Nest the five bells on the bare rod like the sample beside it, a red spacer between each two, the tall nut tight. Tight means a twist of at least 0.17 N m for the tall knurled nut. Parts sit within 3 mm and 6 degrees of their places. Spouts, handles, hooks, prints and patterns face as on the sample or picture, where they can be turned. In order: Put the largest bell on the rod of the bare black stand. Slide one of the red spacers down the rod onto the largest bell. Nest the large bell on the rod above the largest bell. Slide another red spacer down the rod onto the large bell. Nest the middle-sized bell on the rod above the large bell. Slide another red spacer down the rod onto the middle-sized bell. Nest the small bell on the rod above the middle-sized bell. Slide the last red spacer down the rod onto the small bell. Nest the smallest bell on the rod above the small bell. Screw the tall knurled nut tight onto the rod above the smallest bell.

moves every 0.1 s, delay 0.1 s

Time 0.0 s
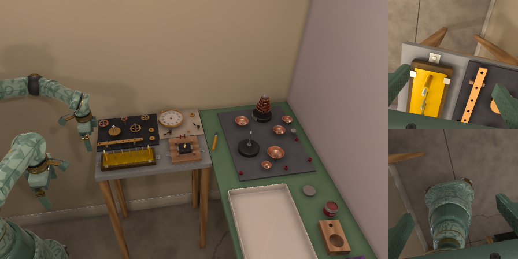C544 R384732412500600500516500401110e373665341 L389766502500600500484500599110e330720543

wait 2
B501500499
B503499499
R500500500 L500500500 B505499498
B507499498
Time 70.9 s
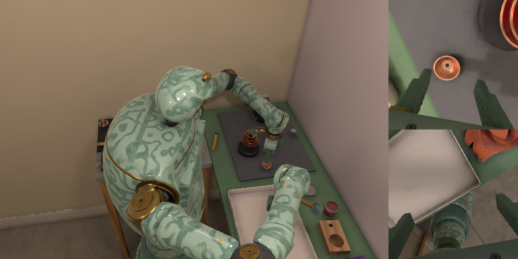C544 R565732382499600500481500402110e530665319 L583782489499600499535501594058e539719546

hold
hold
hold
L499508501
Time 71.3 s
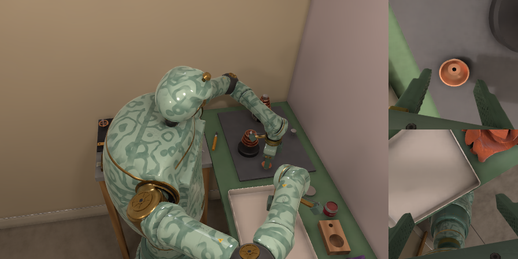C544 R565732382499600500481500402110e530665319 L582784488500600499535501594058e539720546

L498516501
L498517501
L499512500
hold
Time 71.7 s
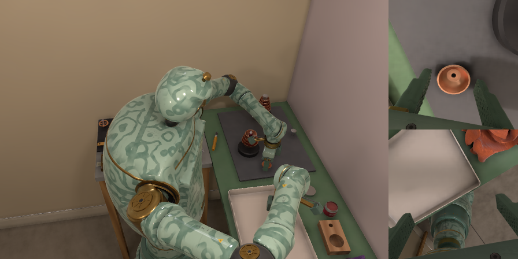C544 R565732382499600500481500402110e530665319 L582790488500600499535501594058e538723545

hold
hold
L500500501500500500479
hold
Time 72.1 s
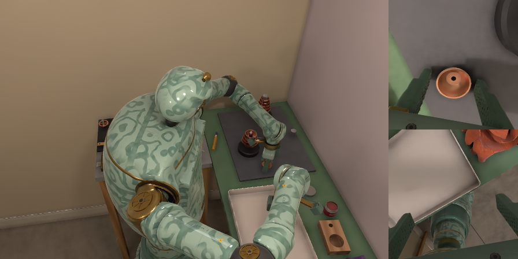C544 R565732382499600500481500402110e530665319 L582791488500600499535501594044e538723545

hold
hold
L499492500
L498480502
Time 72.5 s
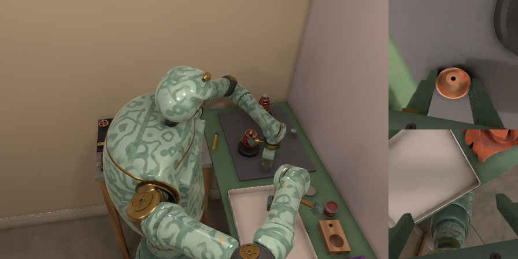C544 R565732382499600500481500402110e530665319 L582789488500600499535501594042e538722545

L495467506
L491457513
L486453520
L482454526
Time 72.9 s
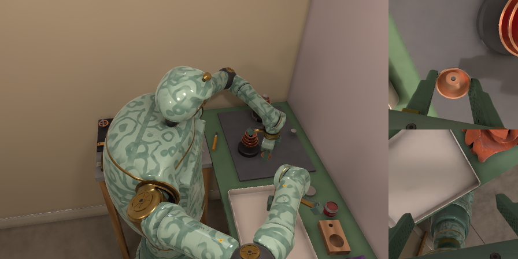C544 R565732382499600500481500402110e530665319 L578771495500600499535501594042e535712551

L480457529
L478460532
L477467533
L477478533
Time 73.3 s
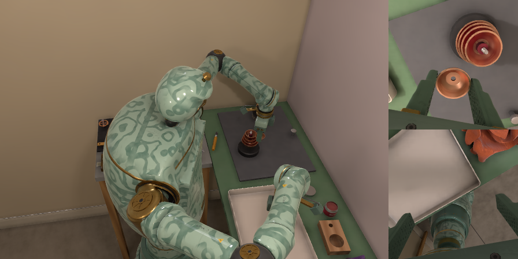C544 R565732382499600500481500402110e530665319 L571757507500600499535501594042e521695560

L481493526500501501500
L489508516
L496513507
L499508503
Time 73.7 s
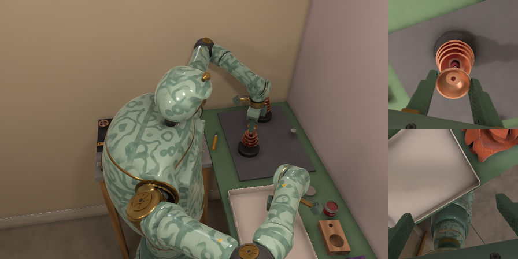C544 R565732382499600500481500402110e530665319 L566759514499600499536501593042e513687562

L499502501
hold
hold
L500500500
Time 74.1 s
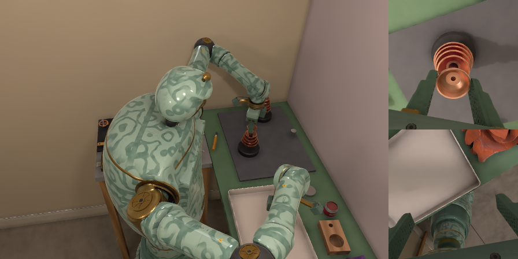C544 R565732382499600500481500402110e530665319 L565759515500600499536501593042e513687562

L500502500
L500504500
L500504500
L500504499
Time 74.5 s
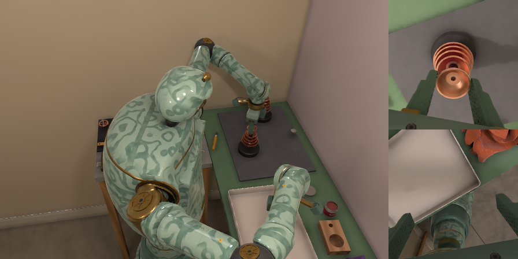C544 R565732382499600500481500402110e530665319 L566761515500600499536501593042e513688562

L499504499
L499503500
hold
L500500500
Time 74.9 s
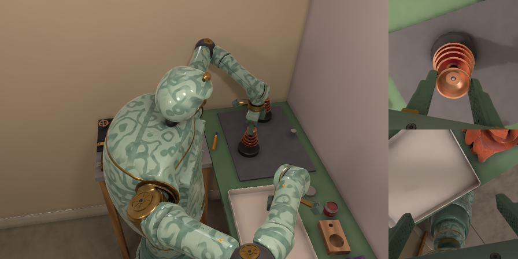C544 R565732382499600500481500402110e530665319 L566762515500600499536501593042e513688562

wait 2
L499504500
L499508500
L500507500
L500505500500500500512
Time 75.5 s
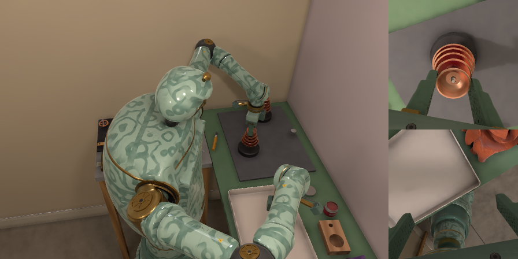C544 R565732382499600500481500402110e530665319 L565764515499600499536501593042e514689562

hold
hold
hold
L500497500
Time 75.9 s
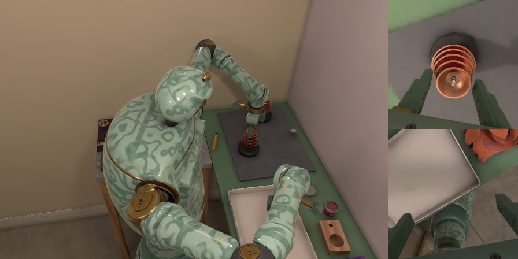C544 R565732382499600500481500402110e530665319 L565765515499600499536501593054e514689562

L501488500
L504479502500499500500
L515478507501492500500
L529483513501485500486
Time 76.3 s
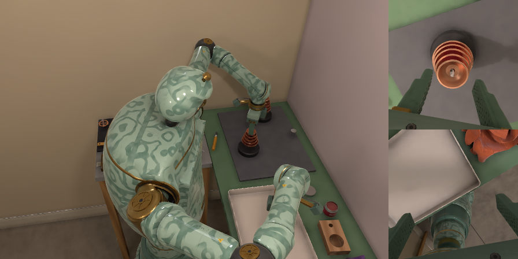C544 R565732382500600500481500402110e530665319 L568758516500600499532501595054e514688562

L540494518500482500500
L545504521500481500500
L545510521500481500500
L545513521500481499500
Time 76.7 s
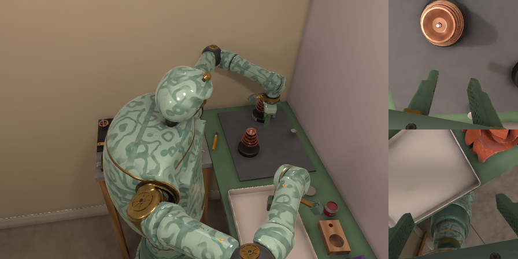C544 R565732382499600500481500402110e530665319 L586758523499600499505501600040e524697559

L545516521501481499500
L545519521501481499500
L544521520501481500500
L543523520501481499500
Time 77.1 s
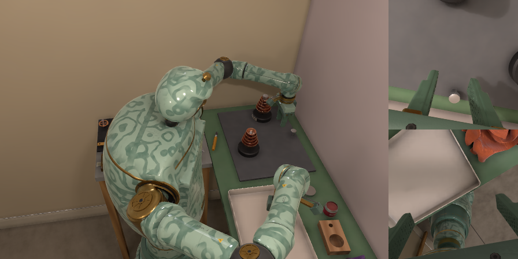C544 R565732382500600500481500402110e530665319 L608767532498600499474501597040e536708551

L541525520501481499500
L537527518501481499500
L526527513501482499500
L516523507502483499500
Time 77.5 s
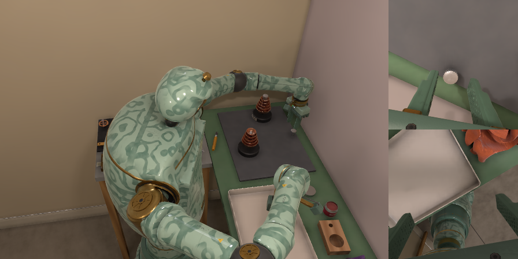C544 R565732382499600500481500402110e530665319 L621777538499600498452501588040e549716539

L507514504502489499500
L502505502501496499500
hold
hold
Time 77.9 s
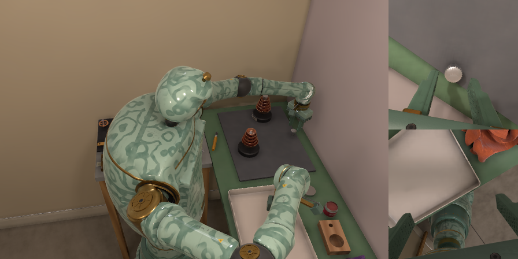C544 R565732382499600500481500402110e530665319 L623780539499600499443500582040e551717537

L500509500
L500517500
L500518500
L499513500
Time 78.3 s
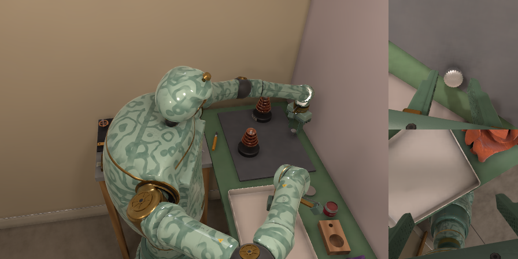C544 R565732382499600500481500402110e530665319 L623786539499600499444500583040e551719535

L499506500
hold
L500499500
L500500500500500500480
hold
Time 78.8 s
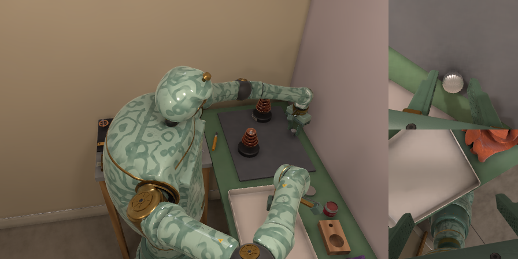C544 R565732382499600500481500402110e530665319 L623788539499600499444500583040e552720535

hold
hold
L499497499500499500500
L497485498500492500500
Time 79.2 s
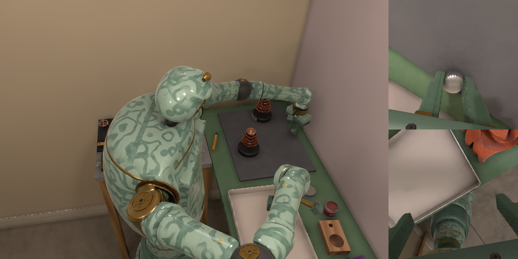C544 R565732382499600500481500402110e530665319 L622787539499600499442500582025e552720535

L493472497500486500500e490485517
L482462493500483500500
L471458488500482500500
L464459484499482500500
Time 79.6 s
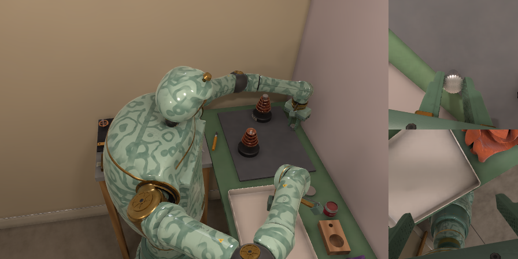C544 R565732382499600500481500402110e530665319 L614771535501600500424500565025e544712545

L460462482499482501500
L457466480499482501500
L455468480499482501500
L453470479499482501500
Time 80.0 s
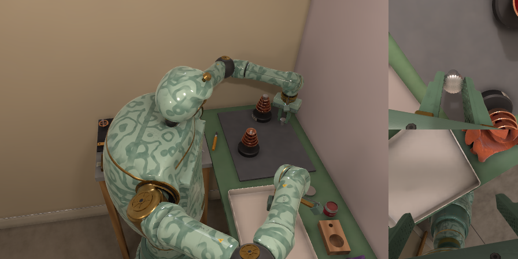C544 R565732382499600500481500402110e530665319 L596757528501600500410501543025e531702556

L453472479499482501500
L452476478499482501500
L451482478499482501500
L452493478500482501500
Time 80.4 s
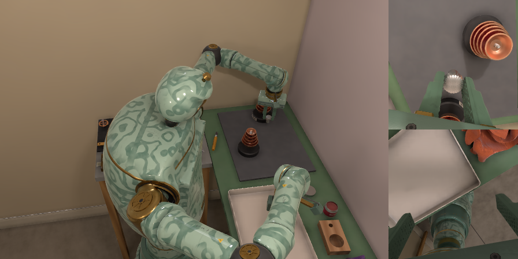C544 R565732382499600500481500402110e530665319 L576749519501600500402501518025e518691561

L457505480500483501500
L471515487499489501500
L486520494
L495515498
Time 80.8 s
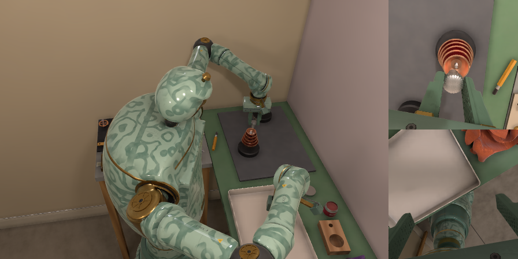C544 R565732382499600500481500402110e530665319 L566754515500600499400500505025e512687562

hold
hold
hold
L500500500
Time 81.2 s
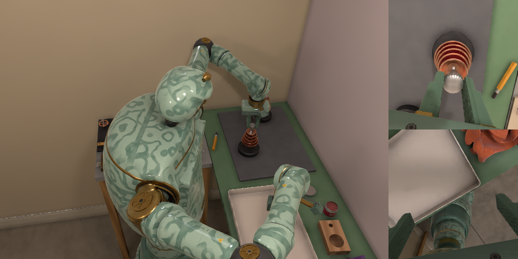C544 R565732382499600500481500402110e530665319 L565756515500600499400500505025e512687562

L500502500
L500504500
L499504500
L499504500
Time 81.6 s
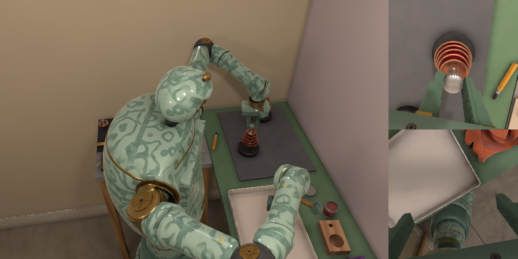C544 R565732382499600500481500402110e530665319 L565757515500600499400500505025e512688562

L500503500
L500503500
L500504500
L499504500
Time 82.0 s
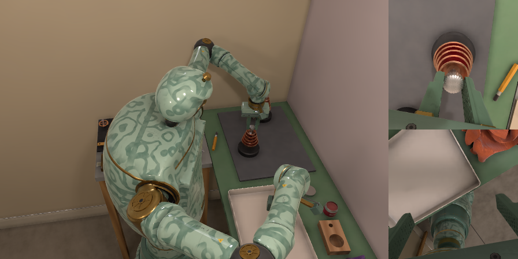C544 R565732382499600500481500402110e530665319 L565759515500600499400500505025e513688562

L499504500
hold
L500501500
hold
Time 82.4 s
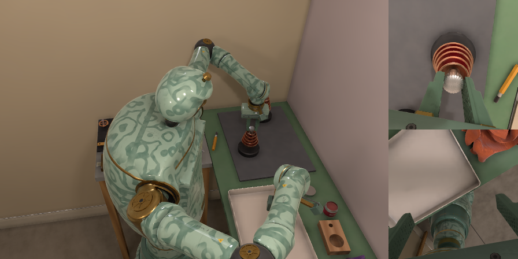C544 R565732382499600500481500402110e530665319 L565760515500600499400500505025e513688562

hold
L500500500500523500507
L500500500500547500500
L500500500500557500500
L500500499500557500500
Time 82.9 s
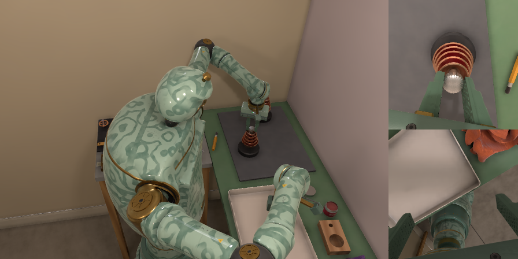C544 R565732382499600500481500402110e530665319 L565760515499600499417500555025e513688562

L499500499500557499500
L499500500500557499500
L499500500500557500500
L500500500500557500500
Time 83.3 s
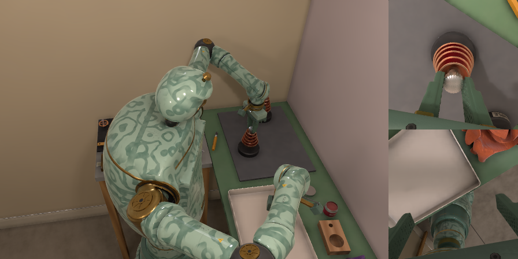C544 R565732382499600500481500402110e530665319 L565760515500600499485501599025e513688562

L500500500500557500500
L500500500500557500500
L500500500500557500500
L499500500500557500500
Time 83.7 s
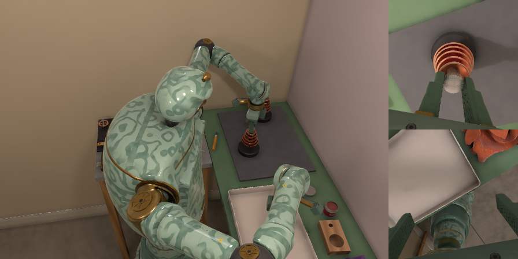C544 R565732382499600500481500402110e530665319 L565760515499600499555501584025e513688562

L499500500500557499500
L500500500500557499500e500504501
L500500500500557500500
L500500500500558500500
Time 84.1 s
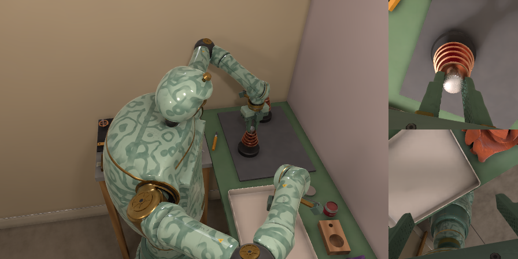C544 R565732382499600500481500402110e530665319 L565760515499600499600501506025e513689562

L499500500500558499500
L500500500500557499500
L500500500500557499500
L500500500500557499500
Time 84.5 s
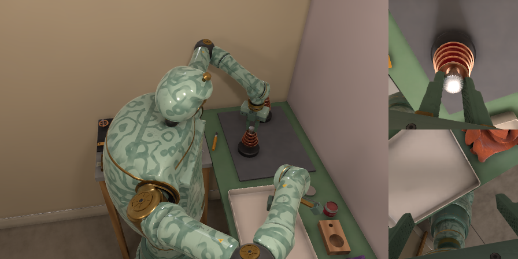C544 R565732382499600500481500402110e530665319 L565760515499600499571500430025e513689562

L500500500500557499500
L500500500500558500500
L500500500500557500500
L500500500500557499500
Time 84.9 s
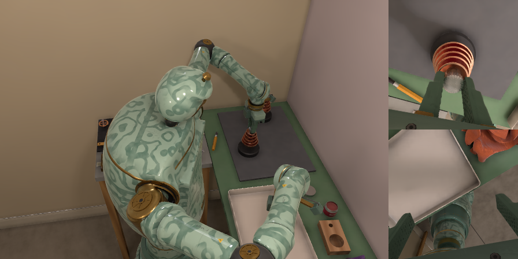C544 R565732382499600500481500402110e530665319 L565760515499600499506499400025e513689562

L500500500500557499500
L500501500500550500510
L500501500500511500507
L500500500500469500500
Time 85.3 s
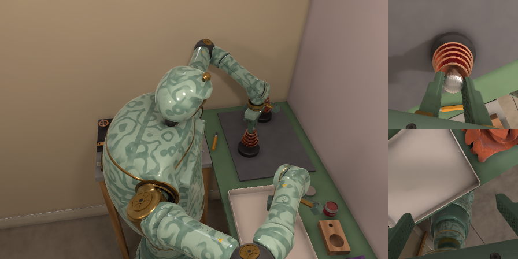C544 R565732382499600500481500402110e530665319 L565761515499600499442499418032e513689562

L499499500500447500500
L499500500500443500500
L500500499500443500500e500503501
L500499499500443500500
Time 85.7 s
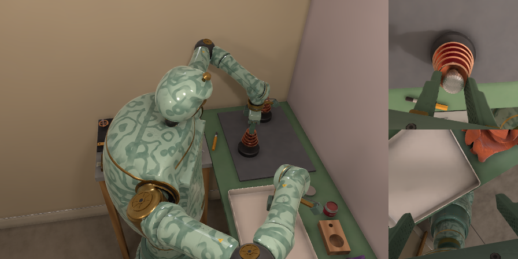C544 R565732382499600500481500402110e530665319 L565761515499600499507499400032e513689562

L500499500500443500500
L499500500500443501500
L499500500500443500500
L499500500500443500500
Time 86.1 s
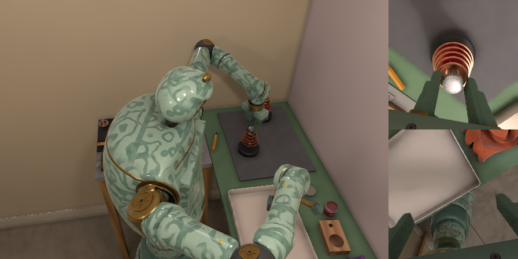C544 R565732382499600500481500402110e530665319 L565761514500600499585500447032e513689562

L500499500500442500500
L500499500500442501500
L500499500500443500500
L499500500500443500500
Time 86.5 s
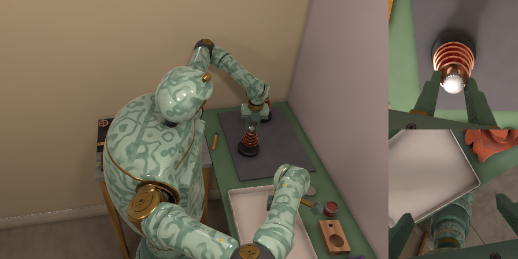C544 R565732382499600500481500402110e530665319 L565760514500600499598501518032e513688562

L499500500500443500500
L500500500500443500500e500503501
L500500500500443500500
L500499500500443500500
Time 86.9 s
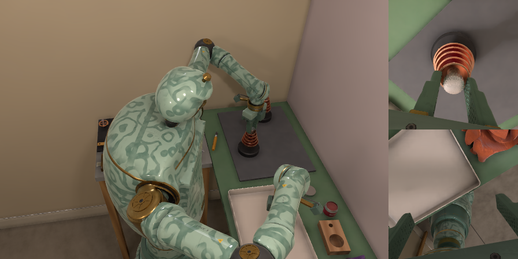C544 R565732382499600500481500402110e530665319 L565761514500600499544500590032e513689562

L499500500499443501500
L500500500499443500500
L500499500500443500500
L499499500500443500500
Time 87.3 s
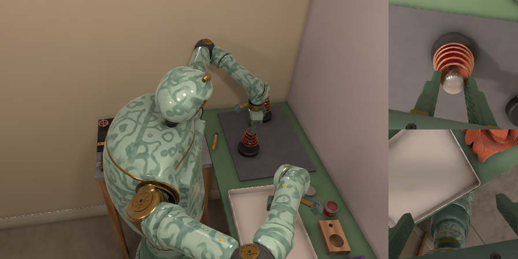C544 R565732382499600500481500402110e530665319 L565761515500600499473501596032e513688562

L500499499500443500500
L500500500500443500500
L500500500500443500500
L499500500500450500490
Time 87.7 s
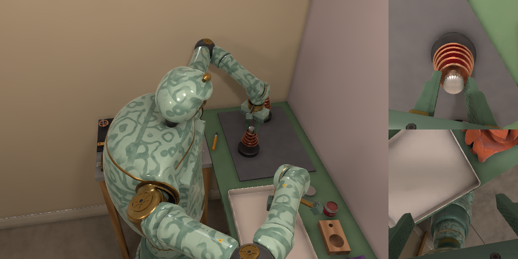C544 R565732382499600500481500402110e530665319 L565761515500600500407500536032e513688562

L499499500500489500500
L500499500500531500500e499503501
L500500500500553500500
L500500500500557500500
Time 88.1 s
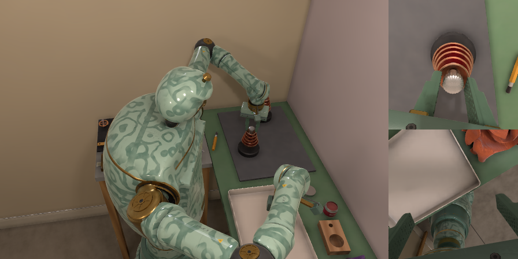C544 R565732382499600500481500402110e530666319 L565761515500600500417500556032e513689562

L499500500500557500500
L499500499500557500500
L499500499500557500500
L499500500500557500500
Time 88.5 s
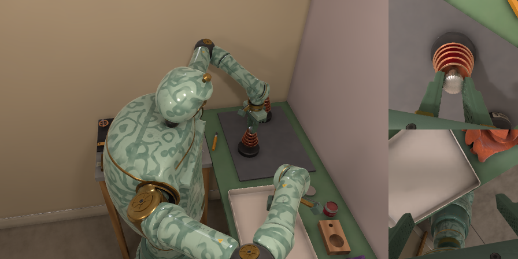C544 R565732382499600500481500402110e530666319 L565761515500600499475500597025e513688562

L499500500500557500500
L499500500500557500500
L500500500500557500500
L500500500500558500500
